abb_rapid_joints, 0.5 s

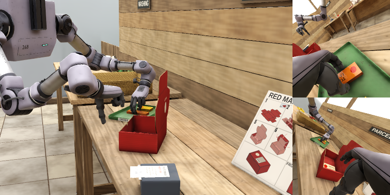R joints 34 13 91 73 -102 -56, 562 -163 194, 5 38 -93, 12 92 38, 90, tips 15 -5 124, 25 99 126, 5 99 126, -11 40 66, -27 38 60. L joints -1 52 92 91 -90 -90, 360 447 25, 0 -4 -100, 3 100 -4, 45, tips 15 -16 124, 23 -75 125, 5 -77 125, -11 -40 66, -27 -37 59. Torso joints 444. Base. Camera 1167 -1185 523, -41 88 -23, 91 42 1
T_ROB_R: MoveAbsJ [34.3,12.5,90.9,73.3,-101.8,-55.8], vmax, fine, tool0;
T_ROB_R: g_MoveTo 89.6;
T_ROB_R: Set_thumb [14.7,-5.3,124.4];
T_ROB_R: Set_index [25.3,99.4,125.6];
T_ROB_R: Set_middle [5.0,99.1,125.5];
T_ROB_R: Set_ring [-11.3,40.4,65.7];
T_ROB_R: Set_little [-27.1,37.7,59.6];
T_ROB_L: MoveAbsJ [-1.0,51.9,91.7,91.2,-90.1,-90.1], vmax, fine, tool0;
T_ROB_L: g_MoveTo 45.2;
T_ROB_L: Set_thumb [15.0,-15.6,124.3];
T_ROB_L: Set_index [23.0,-74.9,125.1];
T_ROB_L: Set_middle [5.0,-76.7,125.4];
T_ROB_L: Set_ring [-11.3,-40.1,66.1];
T_ROB_L: Set_little [-27.0,-37.3,59.4];
Set_torso [443.9];
Set_base [0.0,0.0,0.0];

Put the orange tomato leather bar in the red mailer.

T_ROB_R: MoveAbsJ [34.3,12.6,90.9,73.3,-101.8,-55.8], vmax, fine, tool0;
T_ROB_R: g_MoveTo 89.5;
T_ROB_R: Set_thumb [14.8,-4.9,124.9];
T_ROB_R: Set_index [25.2,99.4,125.6];
T_ROB_R: Set_middle [5.0,100.0,125.3];
T_ROB_R: Set_ring [-11.4,40.4,65.8];
T_ROB_R: Set_little [-27.2,38.0,59.3];
T_ROB_L: MoveAbsJ [-0.8,51.1,91.1,90.1,-90.3,-90.6], vmax, fine, tool0;
T_ROB_L: g_MoveTo 22.8;
T_ROB_L: Set_thumb [15.1,-20.8,124.3];
T_ROB_L: Set_index [22.6,-71.0,125.2];
T_ROB_L: Set_middle [5.0,-69.2,125.5];
T_ROB_L: Set_ring [-11.4,-39.6,66.1];
T_ROB_L: Set_little [-27.4,-38.0,58.7];
Set_base [0.3,0.0,0.0];
